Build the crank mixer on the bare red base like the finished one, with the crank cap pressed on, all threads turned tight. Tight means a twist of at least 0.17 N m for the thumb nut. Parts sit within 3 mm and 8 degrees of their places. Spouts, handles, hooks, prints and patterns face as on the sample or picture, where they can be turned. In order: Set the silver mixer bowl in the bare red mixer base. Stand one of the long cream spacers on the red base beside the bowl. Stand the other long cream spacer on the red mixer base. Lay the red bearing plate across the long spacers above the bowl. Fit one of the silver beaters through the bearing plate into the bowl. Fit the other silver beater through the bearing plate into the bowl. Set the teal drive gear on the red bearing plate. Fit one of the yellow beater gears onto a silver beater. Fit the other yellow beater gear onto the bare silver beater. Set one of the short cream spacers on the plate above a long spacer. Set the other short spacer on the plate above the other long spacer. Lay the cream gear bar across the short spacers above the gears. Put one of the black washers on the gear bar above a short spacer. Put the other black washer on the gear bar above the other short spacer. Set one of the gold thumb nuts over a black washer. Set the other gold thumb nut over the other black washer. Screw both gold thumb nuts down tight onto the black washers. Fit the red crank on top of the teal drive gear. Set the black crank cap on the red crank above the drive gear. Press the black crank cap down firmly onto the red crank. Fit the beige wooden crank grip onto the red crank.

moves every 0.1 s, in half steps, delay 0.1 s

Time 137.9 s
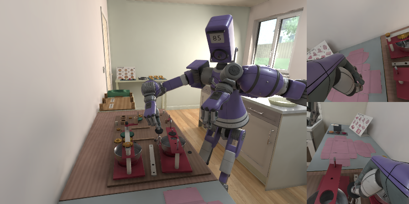C515 R508584446536593491469503405000t517539625i516556625m507545563r490543556e507558545 L555564402500600500576500565000t514459624i524450625m506450625r490459561e647533408

R521430502498492499500
R552434503494480499500e493476496
R579446503490470497500e496488498
R582472505490470497500
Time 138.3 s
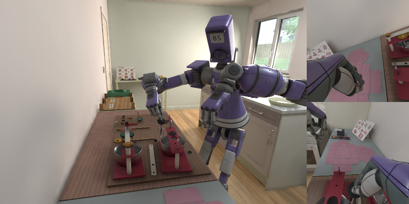C515 R513572446537592491476501403000t517539625i516556625m507545563r490543556e506554544 L555564402500600500576500565000t514459624i524450625m506450625r490459561e647533408

R567496504491474496500
R539526502
R513540500498494499500
R502530501
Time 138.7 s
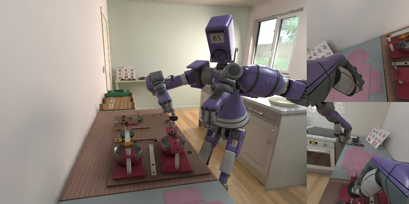C515 R527571447540591493493495400000t517539625i516556625m507545563r490543556e507557545 L555564402500600500576500565000t514459624i524450625m506450625r490459561e647533408

hold
hold
R500500500
R500500500501500498500t499513495
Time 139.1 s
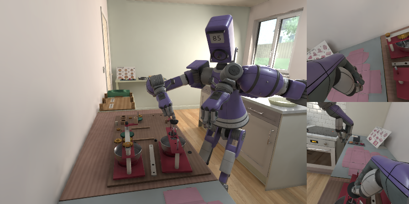C515 R527574448540591493493495400000t517539625i516556625m507545563r490543556e508558545 L555564402500600500576500565000t514459624i524450625m506450625r490459561e647533408

R500500500502500496500
R501500498503498495500
hold
R500500500501500498500
